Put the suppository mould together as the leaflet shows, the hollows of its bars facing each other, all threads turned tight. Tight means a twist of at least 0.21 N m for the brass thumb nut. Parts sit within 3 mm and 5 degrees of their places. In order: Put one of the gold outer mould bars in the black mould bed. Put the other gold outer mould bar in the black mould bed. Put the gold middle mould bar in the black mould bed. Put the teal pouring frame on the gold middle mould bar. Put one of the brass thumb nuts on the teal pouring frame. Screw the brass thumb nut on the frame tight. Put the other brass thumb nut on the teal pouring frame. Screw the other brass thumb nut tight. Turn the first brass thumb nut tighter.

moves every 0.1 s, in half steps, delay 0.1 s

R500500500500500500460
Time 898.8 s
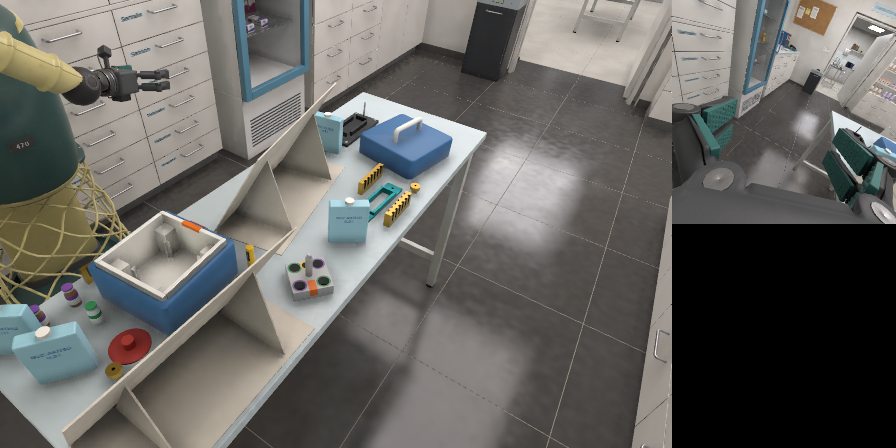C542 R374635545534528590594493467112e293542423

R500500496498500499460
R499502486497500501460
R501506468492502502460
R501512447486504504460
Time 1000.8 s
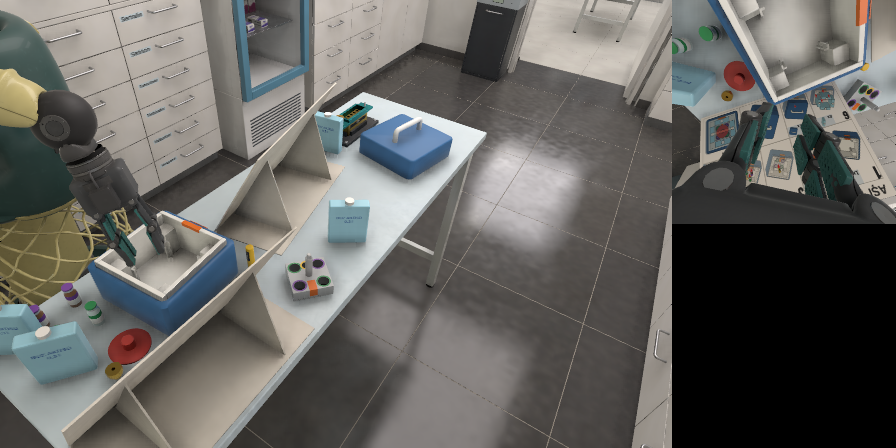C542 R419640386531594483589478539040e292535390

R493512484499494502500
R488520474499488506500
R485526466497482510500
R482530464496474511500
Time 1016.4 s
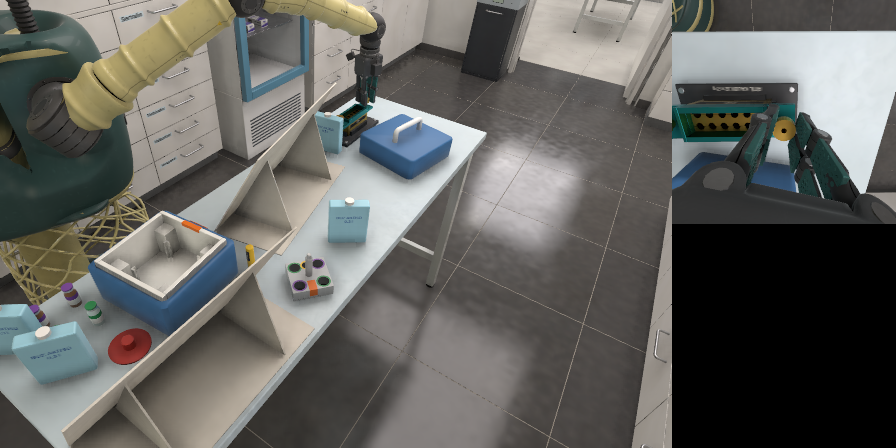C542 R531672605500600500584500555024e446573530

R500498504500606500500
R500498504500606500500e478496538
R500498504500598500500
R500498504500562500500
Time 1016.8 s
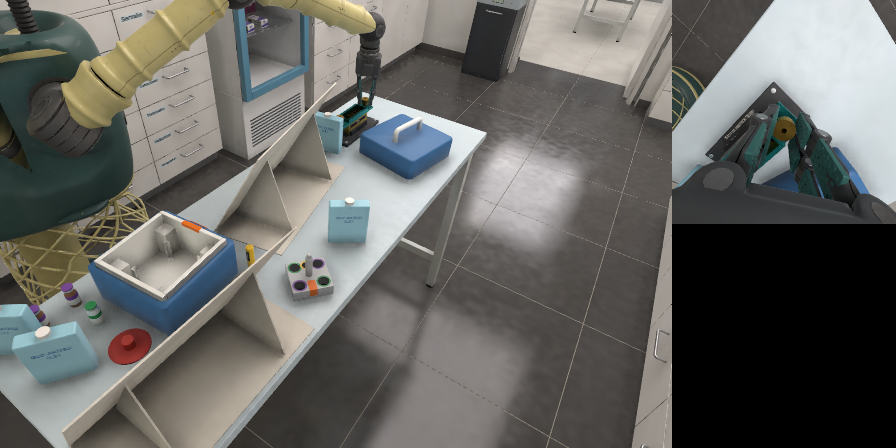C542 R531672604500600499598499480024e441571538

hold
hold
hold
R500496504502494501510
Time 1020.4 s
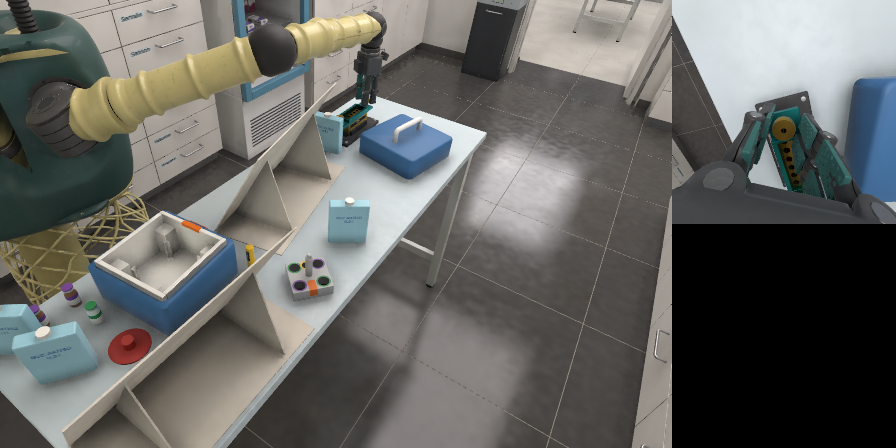C542 R531671605500600500542500409035e465598506

hold
R498500499500502500465
R500500500500508500500
R500498500500520500500
R500498500500552500500
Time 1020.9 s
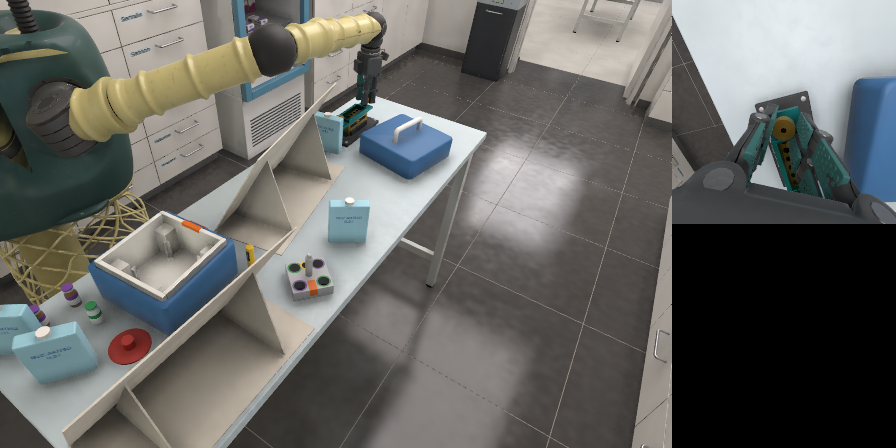C542 R531672605500600500540500408025e465598506

R500498500500586500500e494486506
R500498500500602500500
R500498500500602500500
R501498503498602499500e491482511
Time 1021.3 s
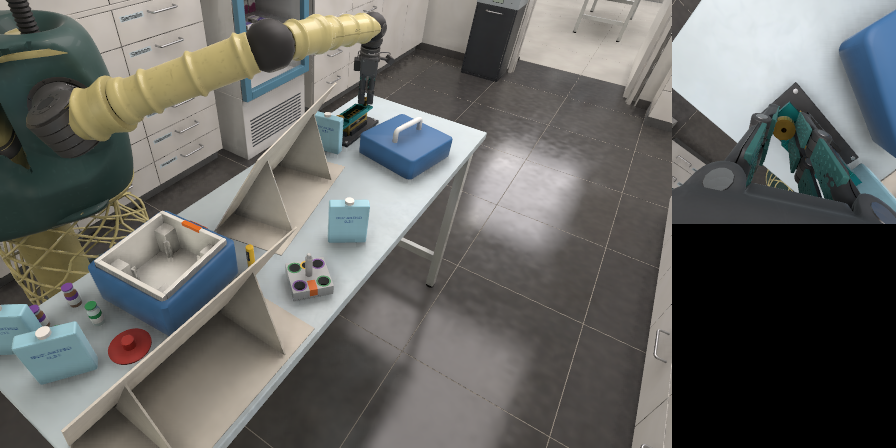C542 R531672605500600500486500401025e464595507

R501498503498604499500
R502498501500602500500
R502498501500604500500
R502498501500604500500e489480514
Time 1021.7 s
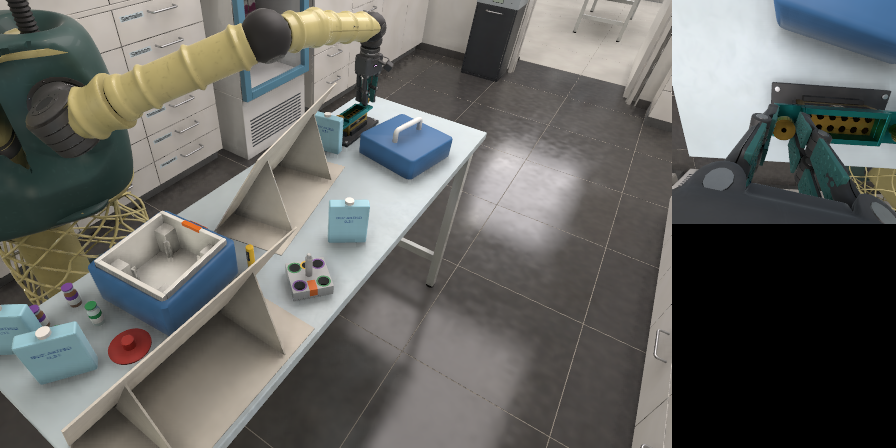C542 R531672605500600500421500439024e462591509

R501498503499602502500
R501498503499602502500
R501498503500604500500e484478519
R501498503500602500500
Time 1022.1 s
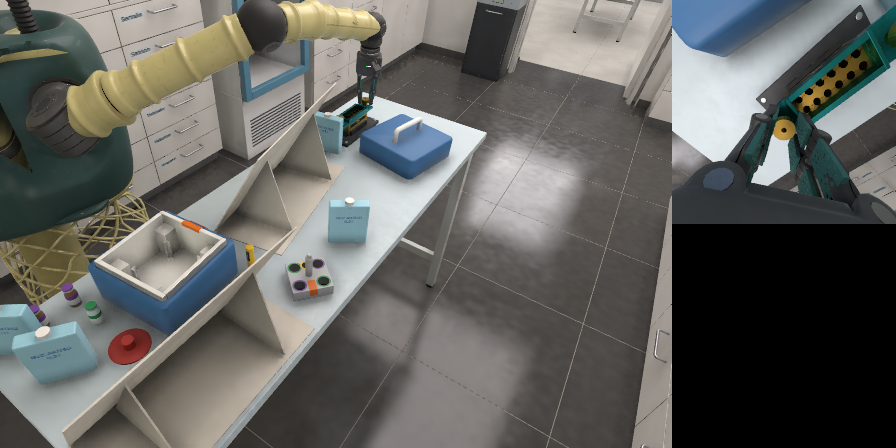C542 R531672605500600500401500512024e459586513

R501498503500602500500
R501498503500604500500e482478522
R501498503500602500500
R501498503500602500500
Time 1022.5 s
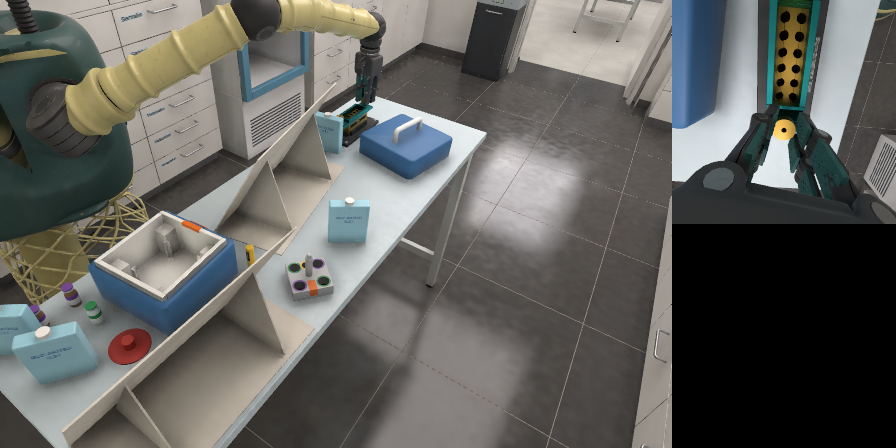C542 R531672605500600500438500578024e455581517

R501498503500604500500e482480527
R501498503500602500500
R501498503500604500500
R501498503500602500500
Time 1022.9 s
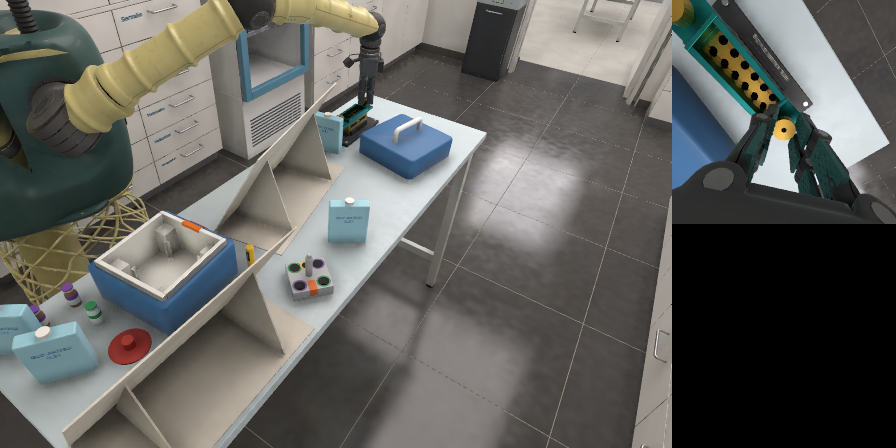C542 R531672605500600500510500599024e451577522

R501498503500602500500e480486530
R501498503500602500500
R501498503500604500500
R500498504500604500500
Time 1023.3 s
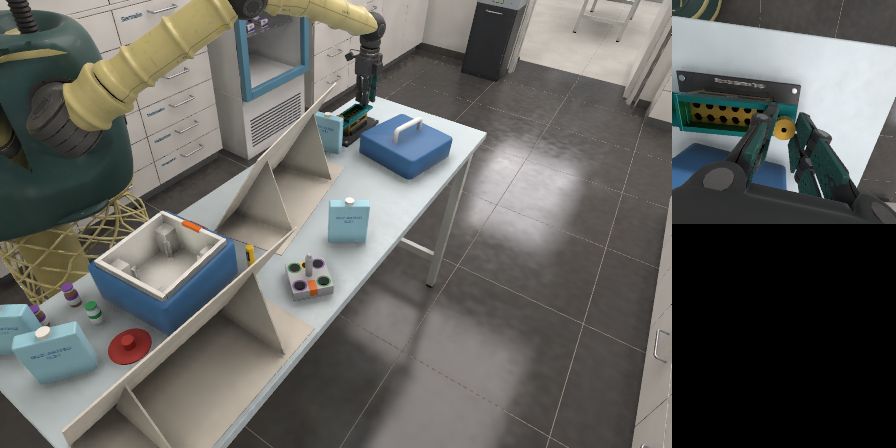C542 R531672605500600500576500564024e447573529

R500498504500602500500e477492535
R500498504500604500500
R500498504500596500500
R500498504500560500500
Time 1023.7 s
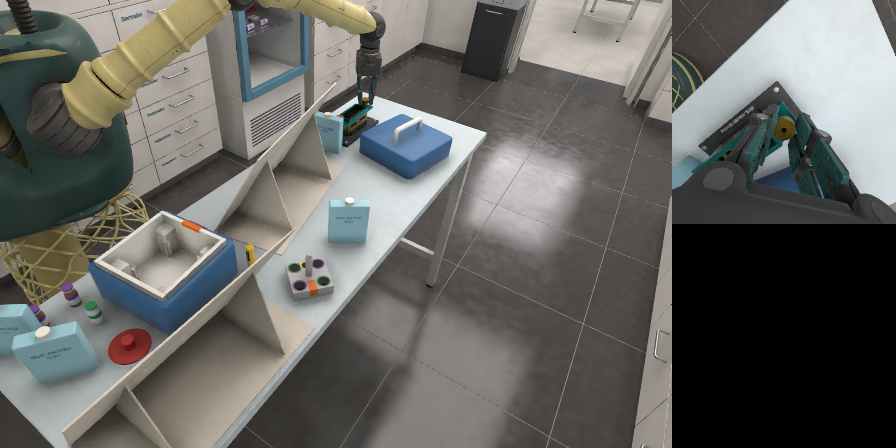C542 R531672605500600500600500492024e441571537

R500498504500522500500
hold
hold
R500498504500492500510
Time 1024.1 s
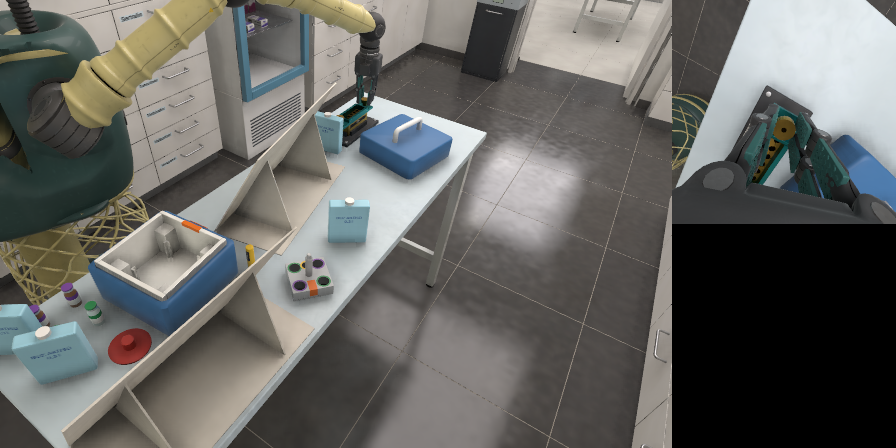C542 R531672605501600499594499465024e439571540

R500498504500478500500
R499500502500444500500
R500500500500412500500e524506463
R501498498500398500500
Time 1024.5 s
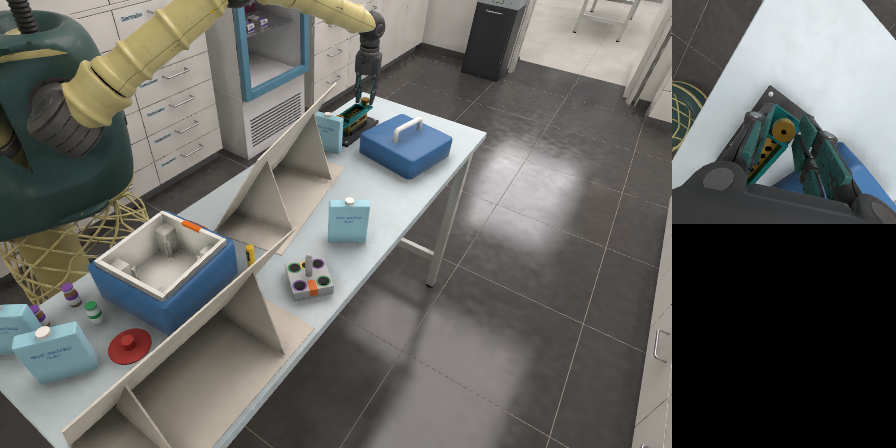C542 R531672605501600499599499485035e440571539

R501498498500398500500
R499500502500398500500e525512461
R497500501500398500500
R499502497500398500500
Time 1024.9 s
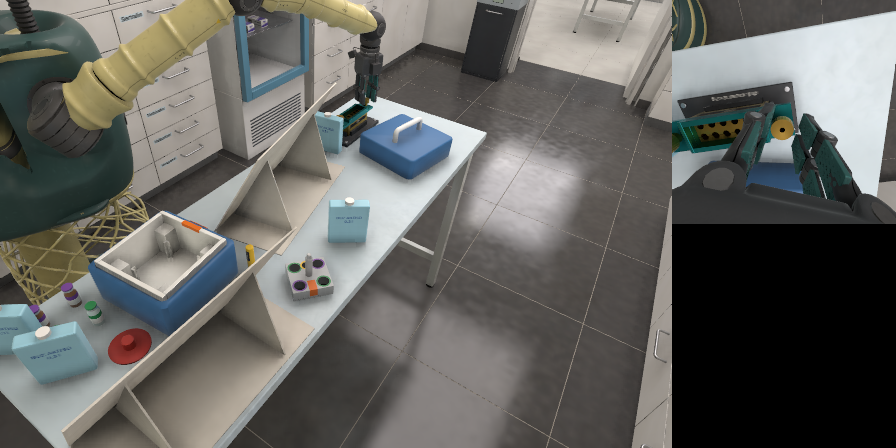C542 R531671605501600500581500558035e446573530

R500500500500396500500e523518465
R499498502500398500500
R500500500500398500500
R500500500500398500500e521522468
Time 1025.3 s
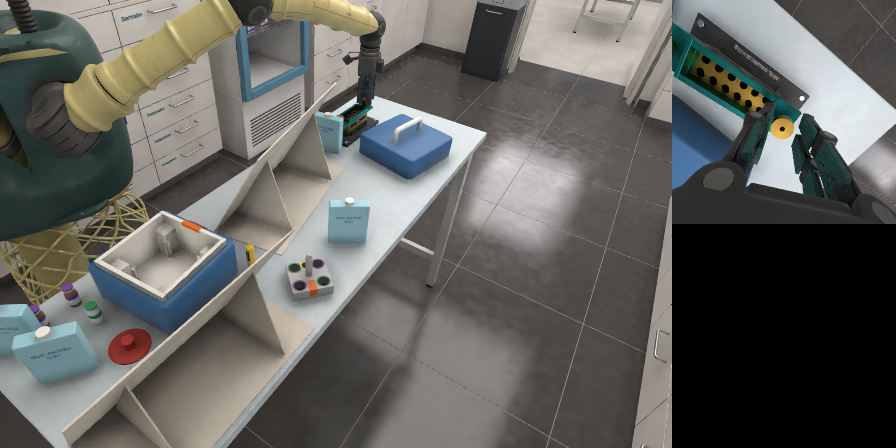C542 R531671605500600500517500599035e451577523

R500500500501398498500
R501500498500398500500
R498500499500398500500
R499500502500398500500e517524475
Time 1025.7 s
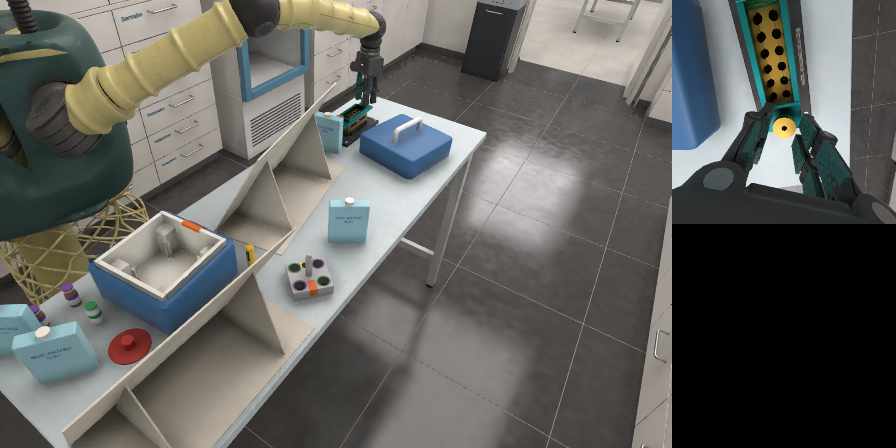C542 R531672605500600500443500582035e455581517

R500498500500396500500
R500500500500396500500
R499500502501398498500e517524480
R498500499501398498500
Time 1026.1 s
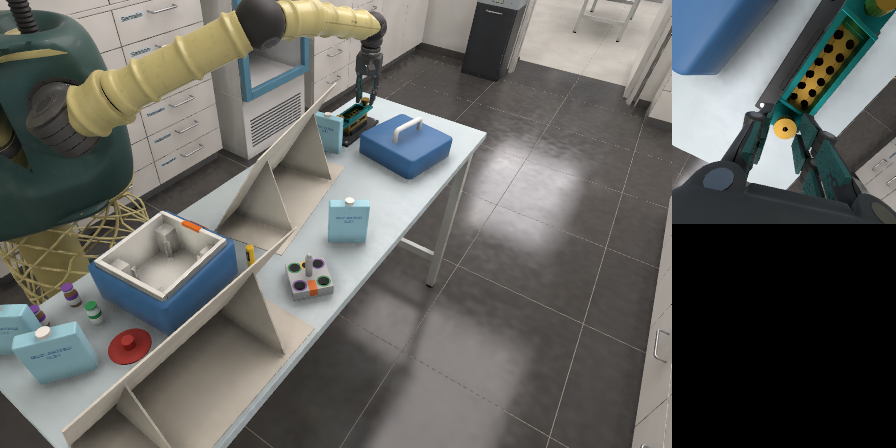C542 R531672605500600500402500518035e459586513

R499500497500398500500
R499500502500398500500
R499500502500398500500e513524487
R498500499500396500500
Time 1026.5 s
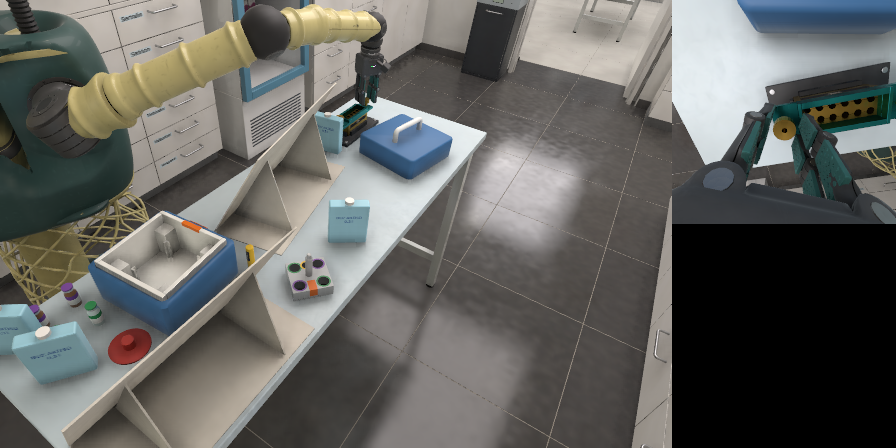C542 R531672605500600500417500445035e461590510

R501500498500396500500
R499500502501396498500e510522487
R499500502501398498500
R501500498500398500500
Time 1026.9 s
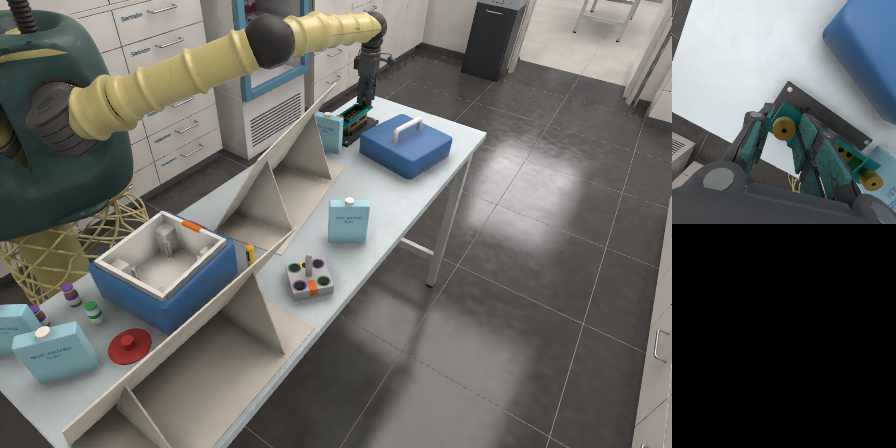C542 R531671605500600500480500402035e464595507

R500498500500404500500e508518491
R497500501500440500500
hold
R500500500500498500500
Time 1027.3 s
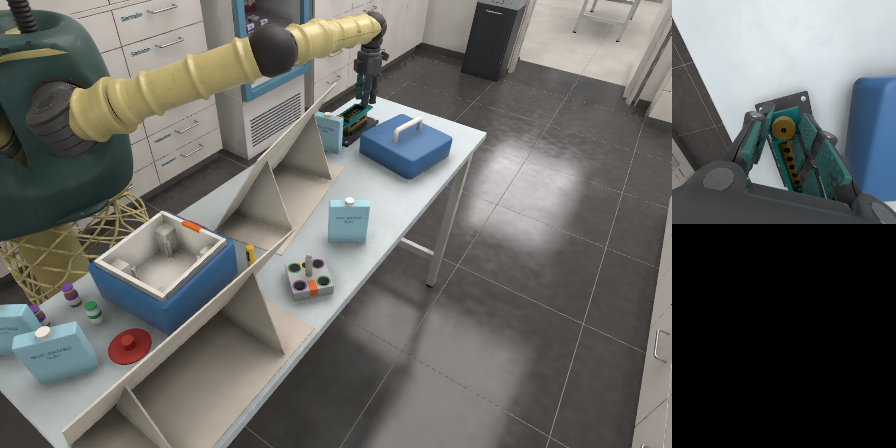C542 R531672605500600500543500410035e465599505

hold
R499498502500502500465
R500498500500508500500
R500498500500520500500
R500500500500554500500
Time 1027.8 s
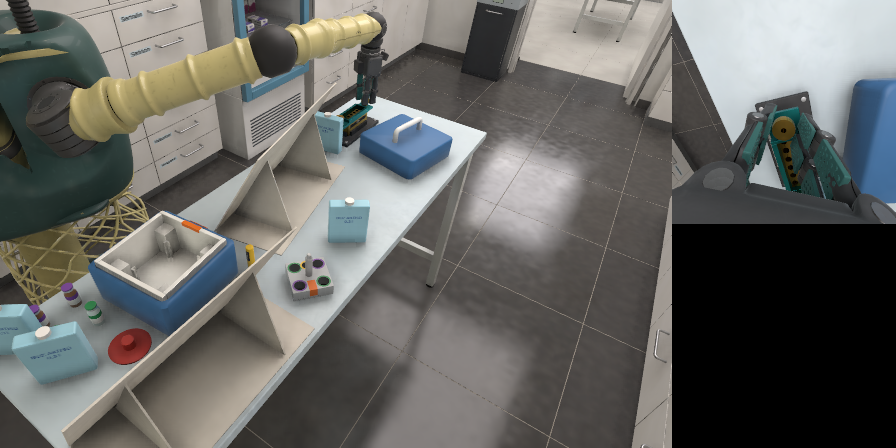C542 R531672605500600500542500409025e465599506

R500500500500586500500e494486506
R500500500500602500500
R499500502500602500500e492482509
R499500502500602500500
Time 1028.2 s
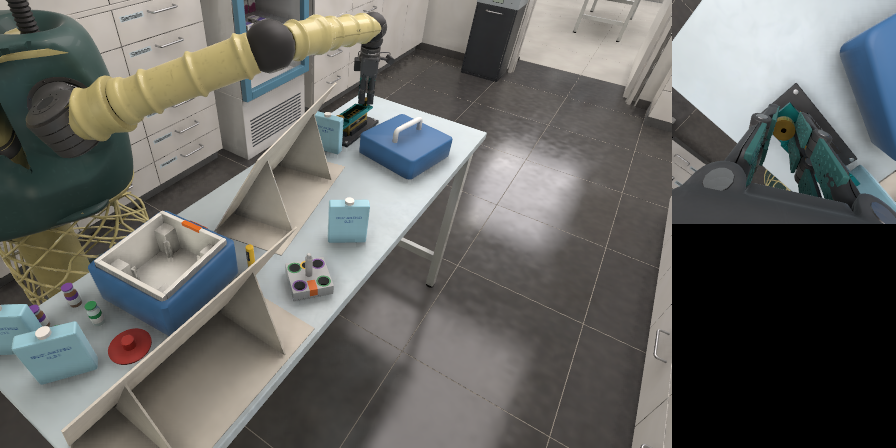C542 R531672605500600500487500401025e464596507

R499500502500604500500e491480511
R499500502499604502500
R499500502499604502500
R501500503499604502500e488480516
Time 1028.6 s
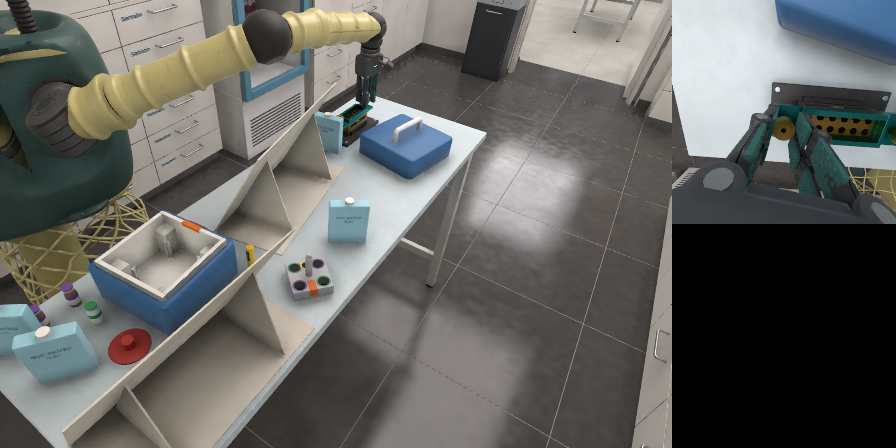C542 R531672605500600500421500438025e462591509

R501500503497602501500
R501498503500602500500e487478518
R501498503500602500500
R501498503500604500500e486480520
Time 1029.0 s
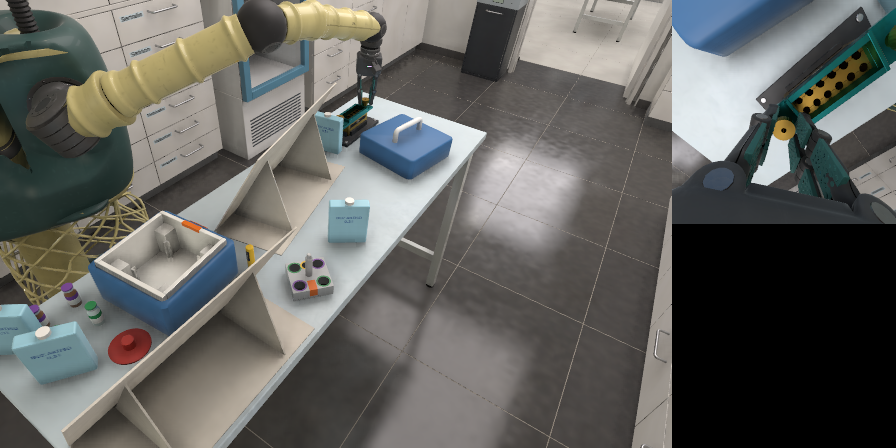C542 R531672605500600500401500511025e459586512

R501498503500604500500
R502498504500602500500
R502498504500602500500e483480525
R502498504500602500500
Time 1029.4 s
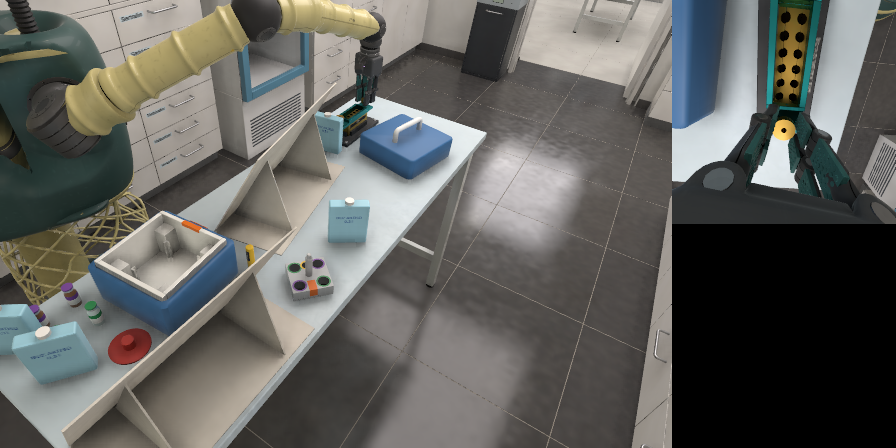C542 R531672605500600500437500578025e456582517

R502498504500604500500
R502498504500602500500e481480528
R502498504498604499500
R502498504498604499500e477482531
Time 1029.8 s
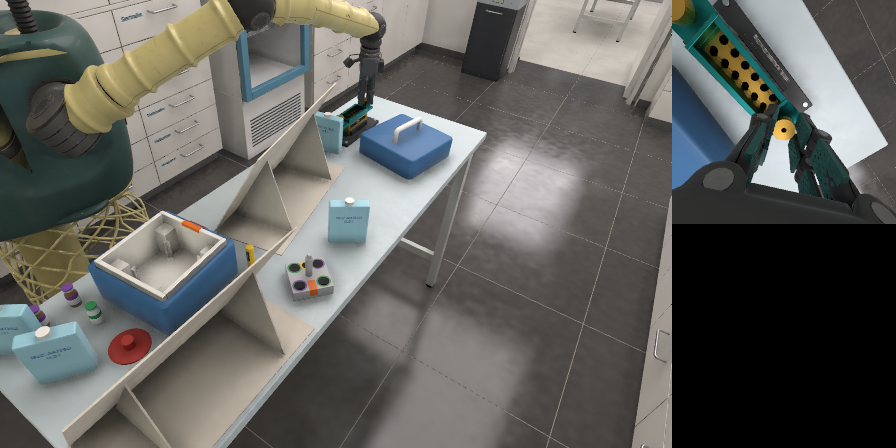C542 R531672605500600500509500600025e452577522

R501498503498602499500
R501498503500602500500
R501498503498602499500
R501498503498604499500e476490537
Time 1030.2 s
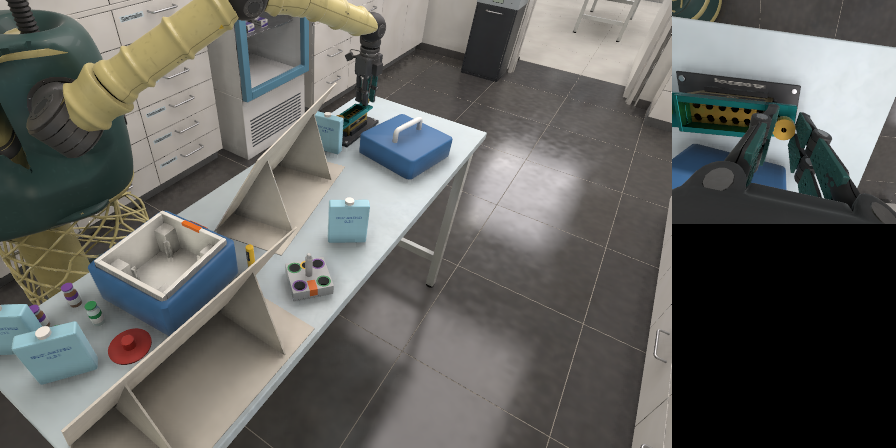C542 R531672605500600500577500564024e447574529

R501498503500604500500
R501498503500602500500
R501498503500596500500
R500498504500560500500
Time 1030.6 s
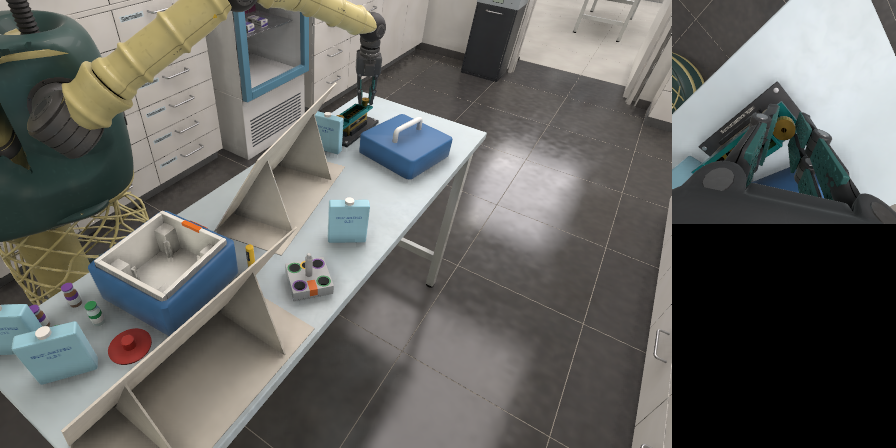C542 R531672605500600500600500492024e442571537

hold
hold
hold
R501498503500492500510
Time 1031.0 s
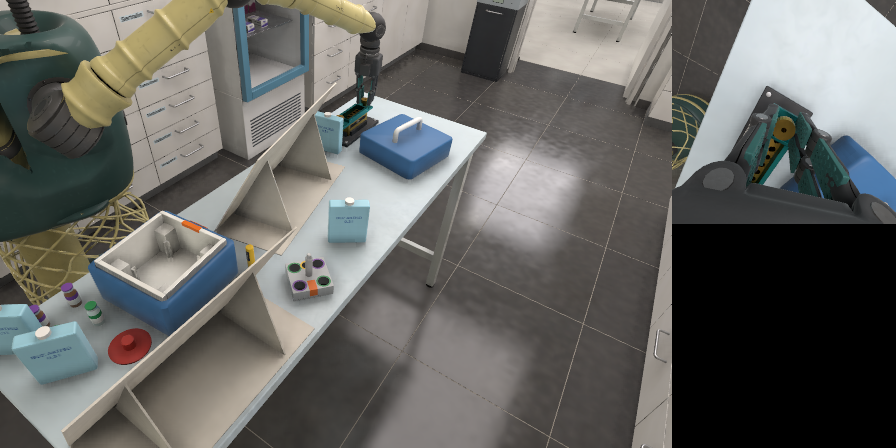C542 R531672605500600500594500466024e439571540

R501498503500478500500
R499500502498444499500e516504477
R500500500498412499500
R500500500500398500500
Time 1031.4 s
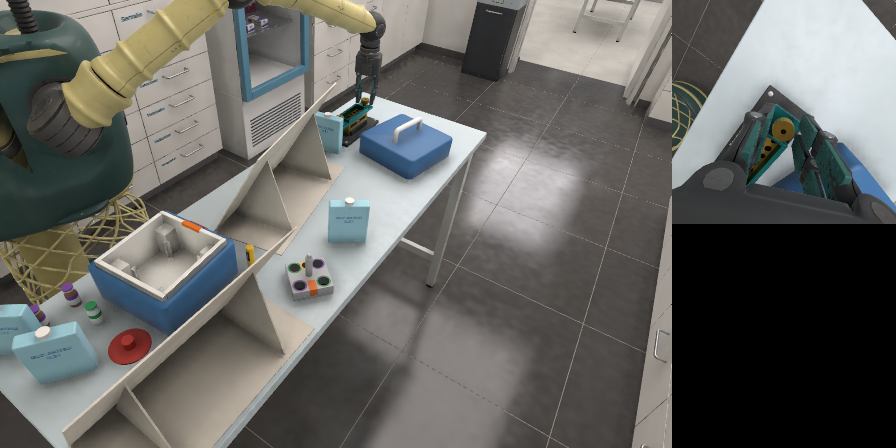C542 R531672605501600499599499485035e441571538

R500500500500398500500
R497500501500398500500e525512461
R498500499500396500500
R501500498500398500500
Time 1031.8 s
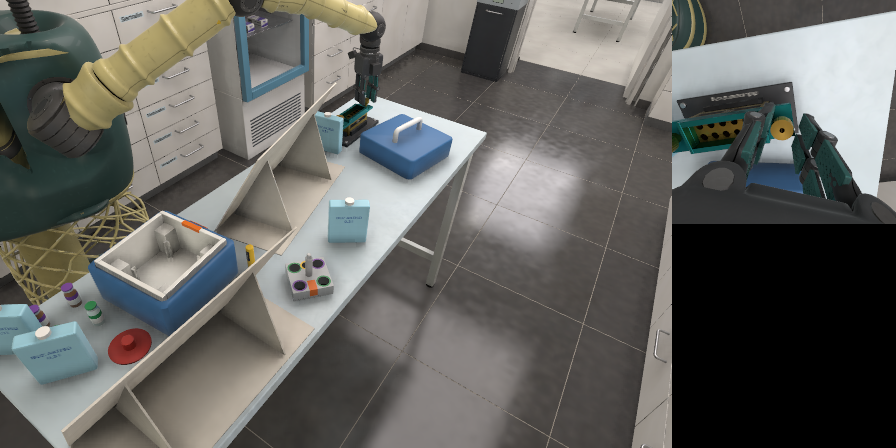C542 R531672605501600499581500559035e446573530

R500500500500398500500e523518465
R499498502500398500500
R498500499500396500500
R500500500500398500500
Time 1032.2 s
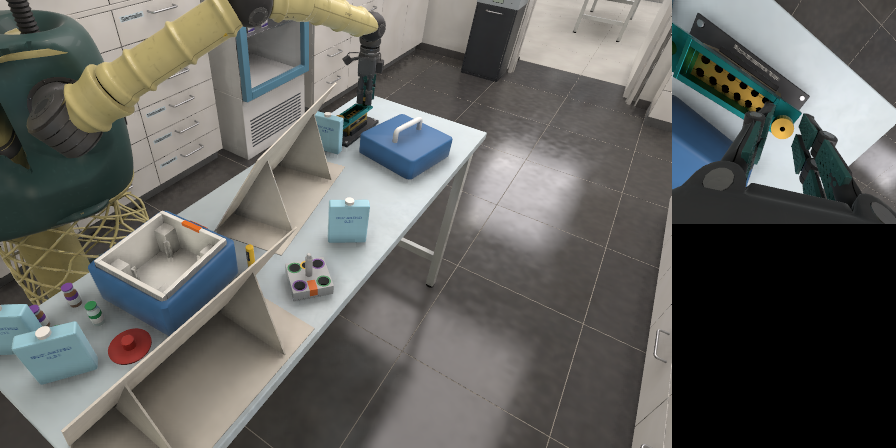C542 R531672605500600500517500599035e451577523

R500500500500398500500e520522470
R500500500500396500500
R500502500500398500500
R499500502501398498500e518524473
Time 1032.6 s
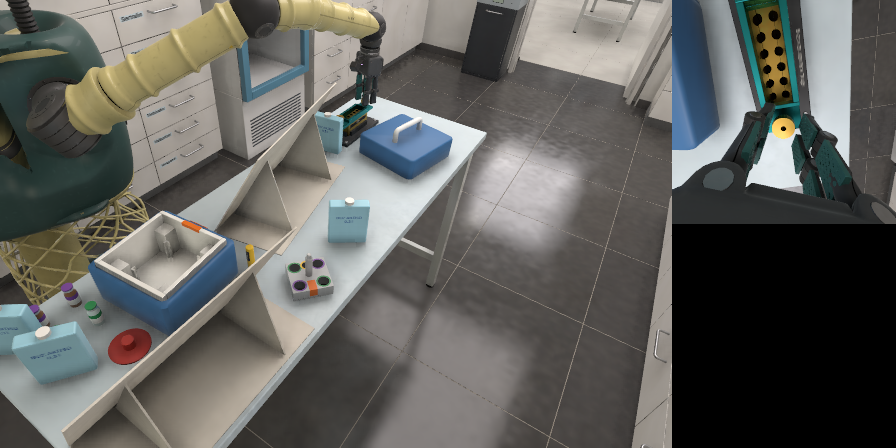C542 R531672605500600500442500582035e455582517

R497498501500398500500
R499500497500398500500
R500500500500398500500
R499498502500398500500e516524481
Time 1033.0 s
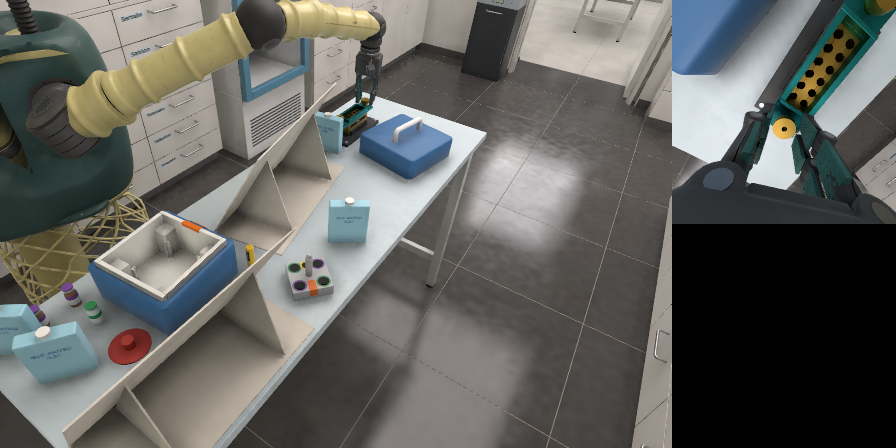C542 R531672605500600500402500518035e459586513

R499500502500396500500
R501502498500398500500
R500500500501396498500e512524484
R498498499501398498500
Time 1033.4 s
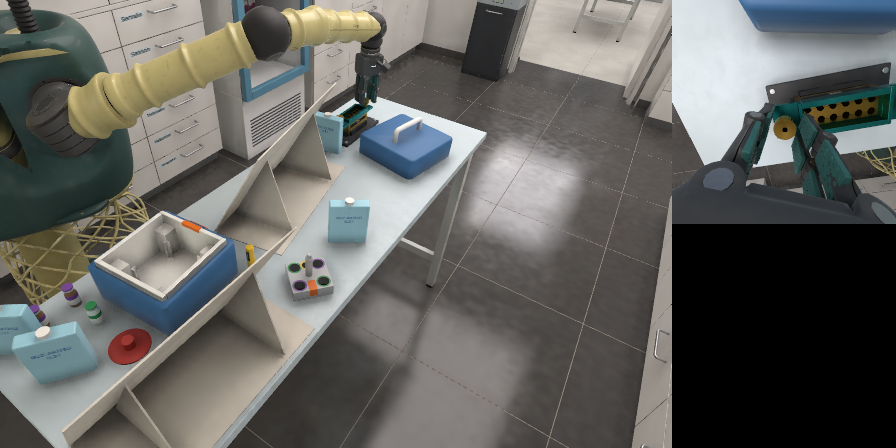C542 R531672605500600500417499444035e462591510

R498500499500396500500
R500500500500396500500e511522490
R499500502500398500500
R500500500500398500500
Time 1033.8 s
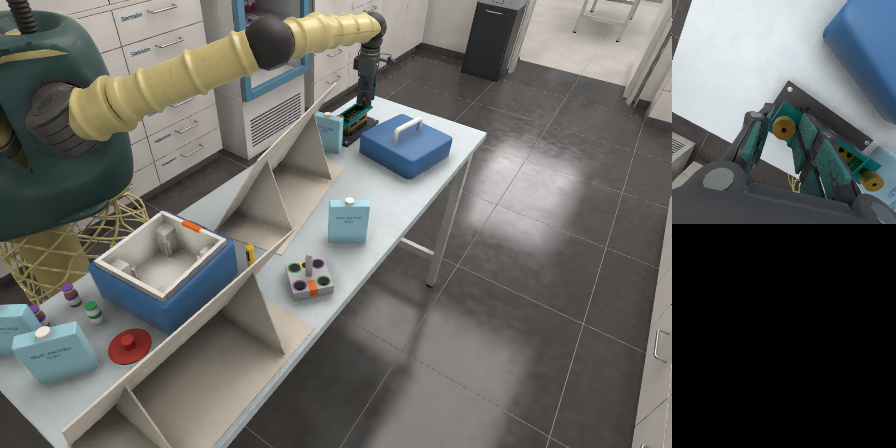C542 R531672605500600500480500402035e464596507

R499500502500404500500e507518492
R499500502500440500500
hold
hold
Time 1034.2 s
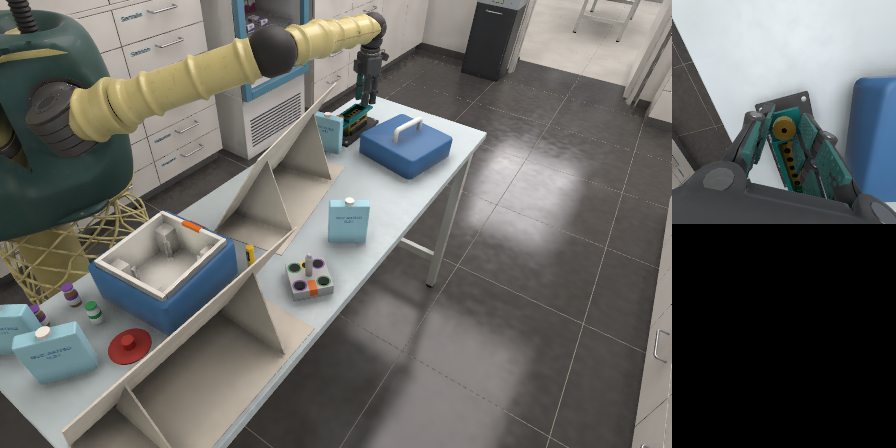C542 R531672605500600499543500410035e465599506

hold
R498500499500508500465
R498500499500522500500
R500498500500554500500
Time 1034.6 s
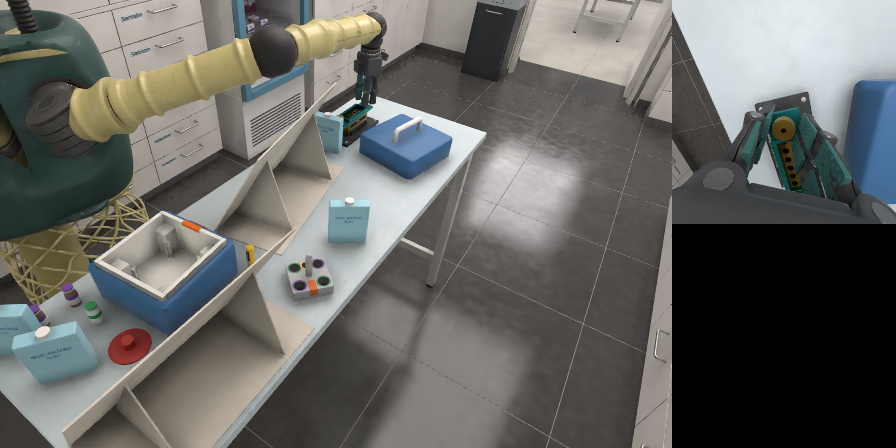C542 R531672605500600499542500409034e465599505

R500498500500586500500e494486506
R500498500500600500500
R500498500498604499500e492482509
R500498500498604499500
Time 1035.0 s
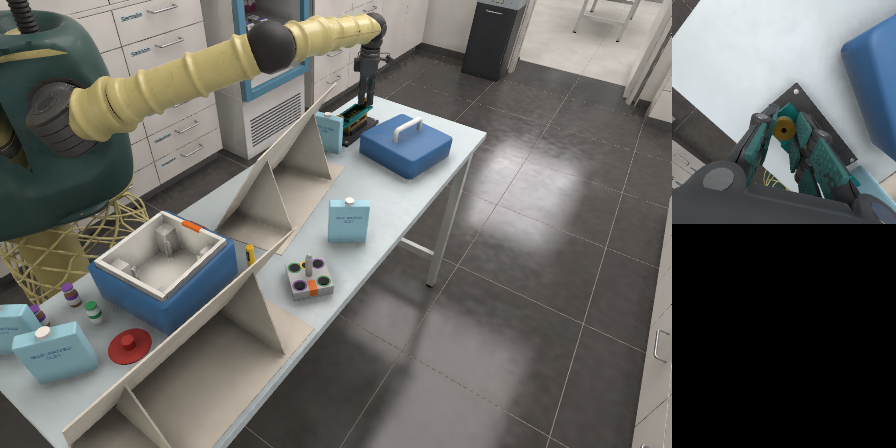C542 R531672605500600500488500401025e464596506

R501498503500602500500
R501498503499602502500e488480516
R502498501499604502500
R502498501500602500500e489480514
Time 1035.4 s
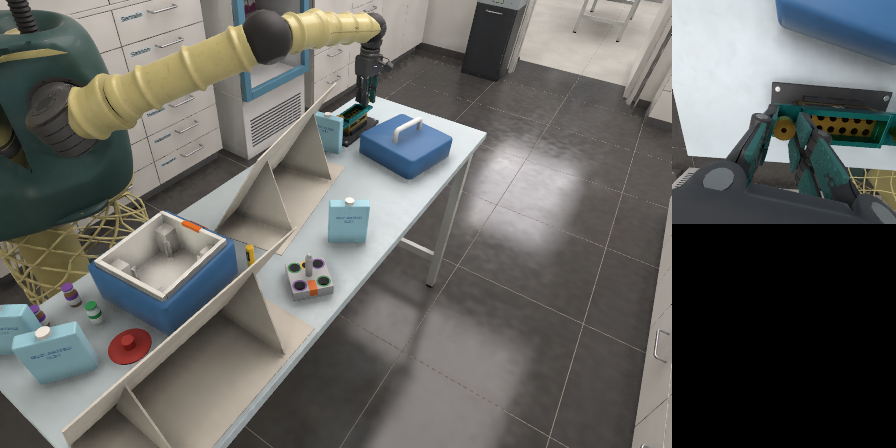C542 R531672605500600500421500438025e462592509

R501498503498602499500
R501498503499604502500
R501498503499604502500e487480518
R501496503500604500500
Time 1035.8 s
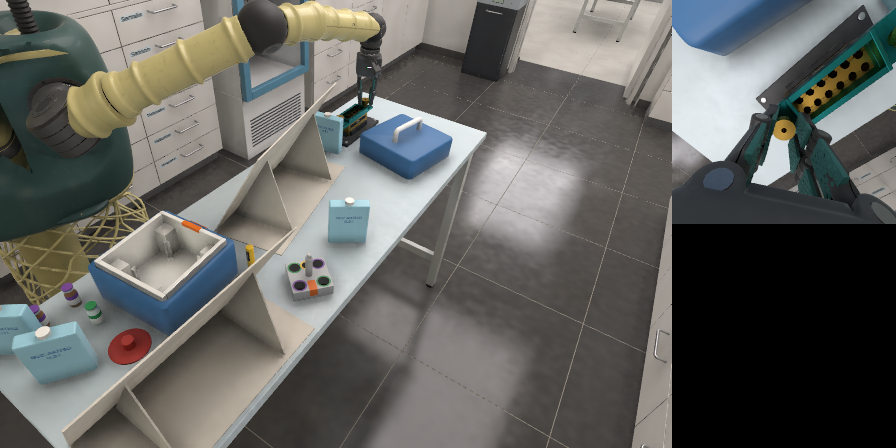C542 R531672605500600500401500511025e459587512

R501496503500604500500
R501496503500602500500e484480523
R501496503500602500500
R501496503500604500500
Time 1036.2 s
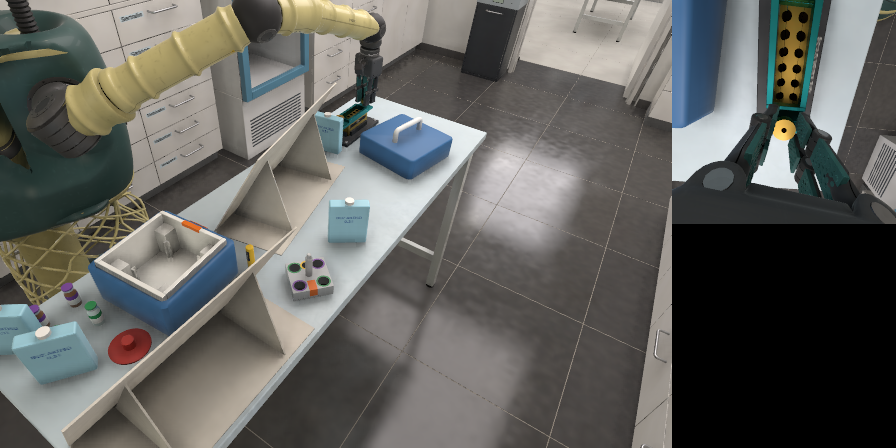C542 R531672605500600500437500577024e456582516

R501496503500604500500e482480527
R501496503500602500500
R501496503500602500500
R501496503500604500500
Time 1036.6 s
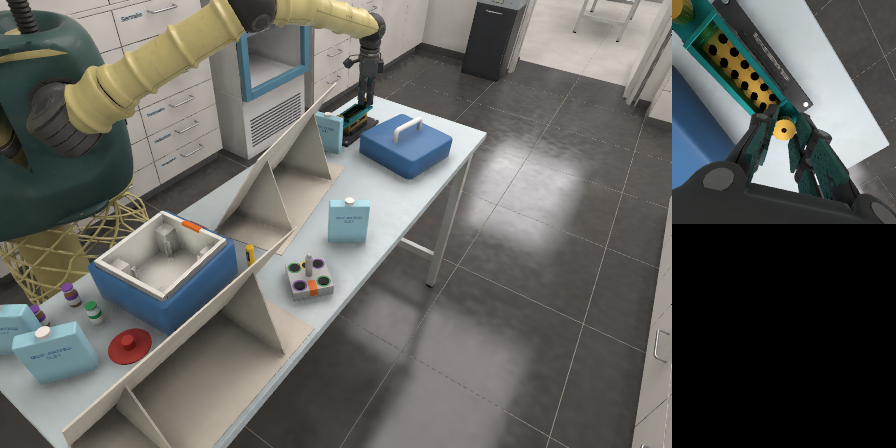C542 R531672605500600500509500600024e452578521

R501496503500604500500e479484532
R501496503500602500500
R501496503500604500500
R500496504500604500500
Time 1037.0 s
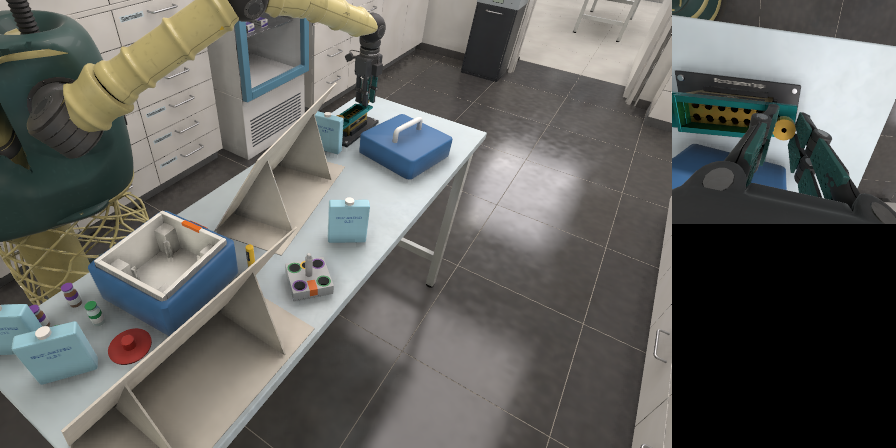C542 R531672605500600500576500565024e447574528

R500496504500602500500e479490536
R500496504500602500500
R501496503500596500500
R500496504500562500500
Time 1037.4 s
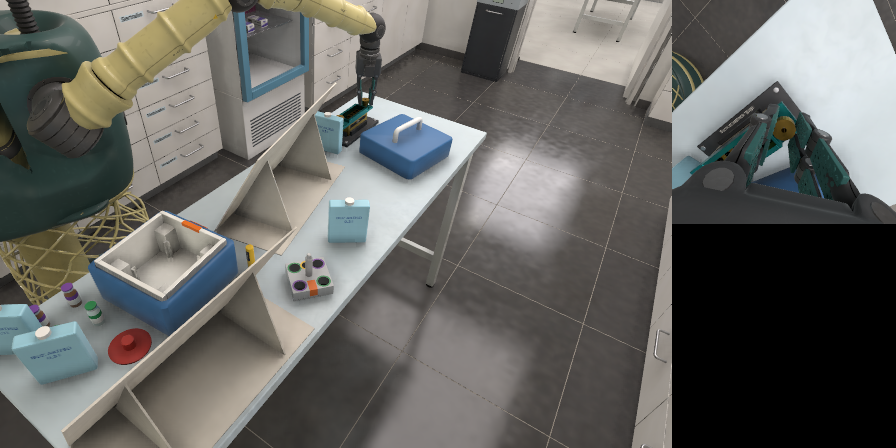C542 R531672605501600500600499493024e442571536

hold
hold
hold
R501496503500492500510
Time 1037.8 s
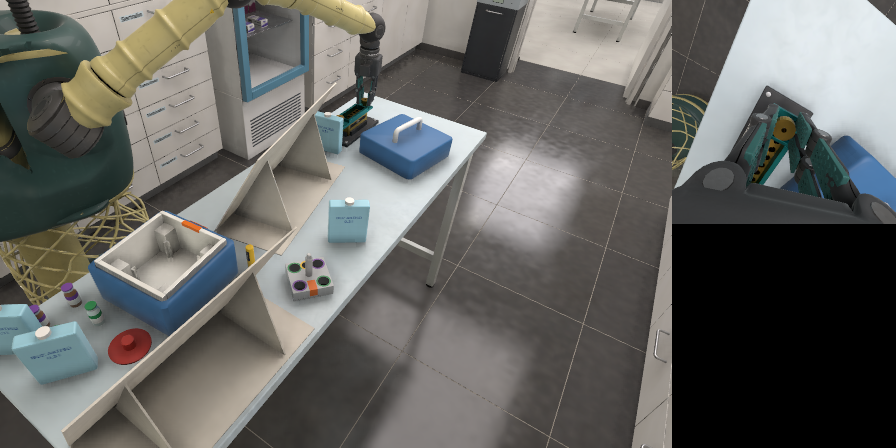C542 R531672605501600500594499466024e440571539

R501496503500478500500
R500496504500444500500e516506477
R499500502500414500500
R501502498500398500500
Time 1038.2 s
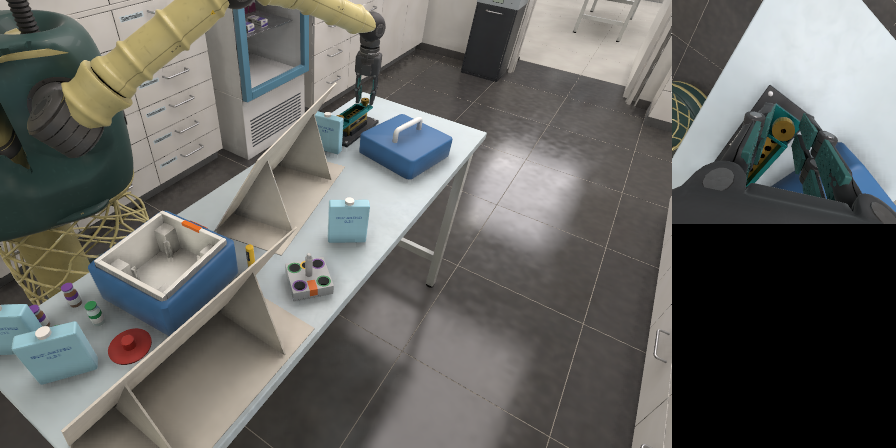C542 R531672605501600500599499485035e441571537

R500500500500396500500e527512462
R499500502500398500500
R500500500500396500500
R498500499500396500500e524518463
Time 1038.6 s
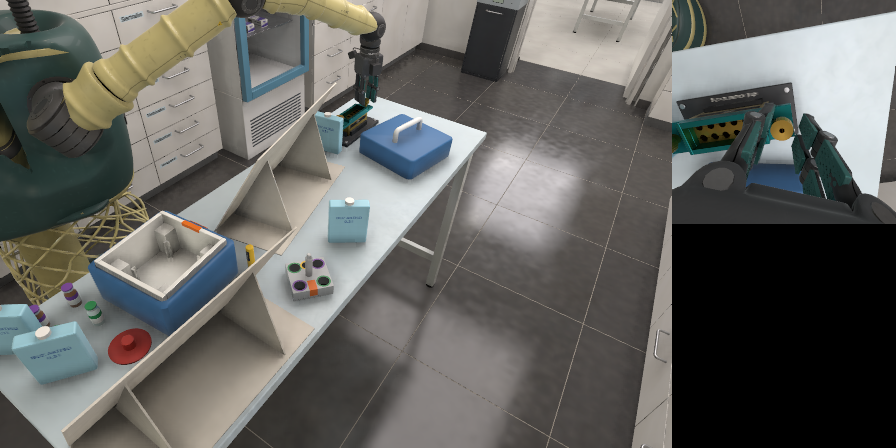C542 R531672605500600500581500558035e447574530

R498498499501396498500
R501500498501398498500
R500500500500398500500
R499502502498396499500e522524471
